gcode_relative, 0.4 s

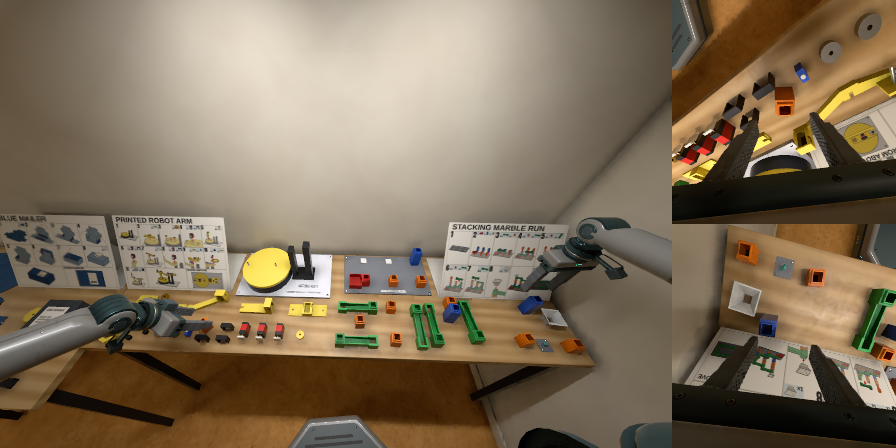R 489 -700 154, 0 0 -100, 1 100 0, 78. L 485 425 82, 36 -23 -91, 54 84 0, 77. Base. Camera 136 -6 814, 72 -5 -69, -6 -100 0

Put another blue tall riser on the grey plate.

T1 G91 G1 X-6.2 Y-13.5 Z-16.8 A0.1 B-0.1 C0.2 S78.0
T2 G91 G1 X0.0 Y-0.3 Z0.1
